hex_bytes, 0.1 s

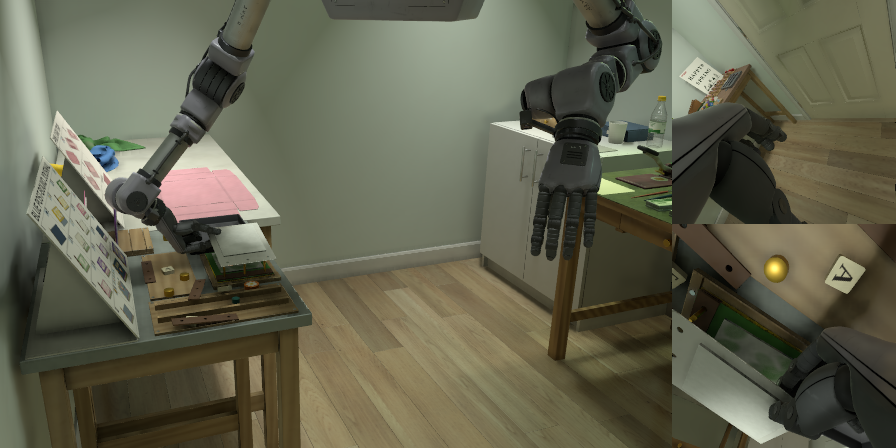R -281 527 1410, 93 5 35, -10 99 11, 0, tips 16 40 124, 21 53 126, 5 53 125, -12 43 56, -28 40 51. L 310 329 878, 0 100 0, 43 0 91, 96, tips 15 12 123, 26 -105 124, 5 -106 125, -16 -106 122, -40 -102 103. Base. Camera 595, 0 33 94, 100 0 0

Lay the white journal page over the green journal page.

8038147EE805818800FFF800800800800800800800800800800800800800800800800800800800800800000800800800800800800800800800800800800800800800800800800
